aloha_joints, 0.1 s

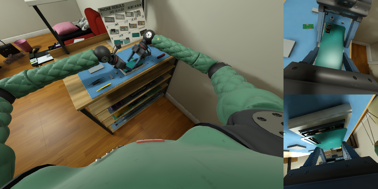R joints 57 43 -59 102 -67 78 -64, 714 -86 51, -32 70 -64, -91 -41 0, 74. L joints 69 39 -79 119 65 -54 14, 698 -50 39, 28 -62 -74, -91 -41 0, 75. Torso joints 580. Base. Camera 130 -17 506, 54 -13 -83, -24 -97 0
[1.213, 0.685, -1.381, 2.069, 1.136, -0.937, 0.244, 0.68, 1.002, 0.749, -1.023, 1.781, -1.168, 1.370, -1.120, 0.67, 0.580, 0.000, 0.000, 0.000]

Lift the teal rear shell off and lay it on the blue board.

[1.209, 0.680, -1.387, 2.063, 1.130, -0.940, 0.247, 0.64, 1.003, 0.749, -1.023, 1.780, -1.166, 1.372, -1.120, 0.64, 0.579, 0.000, 0.000, 0.000]
